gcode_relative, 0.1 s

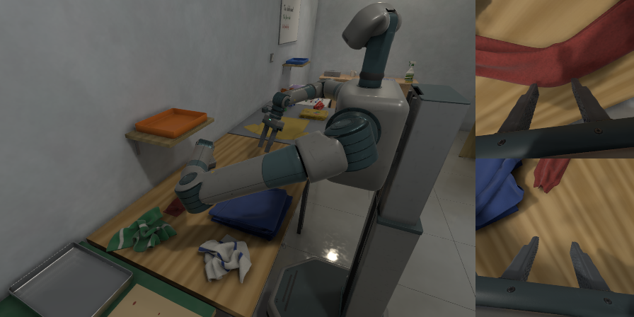R 470 -270 911, 22 27 -94, 77 -64 0, 58. L 705 17 800, 37 -23 -90, 53 85 0, 61. Base. Camera 85 839 1479, 38 -79 -48, -90 -43 -1

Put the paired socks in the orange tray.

T2 G91 G1 X0.1 Y0.2 Z-3.5
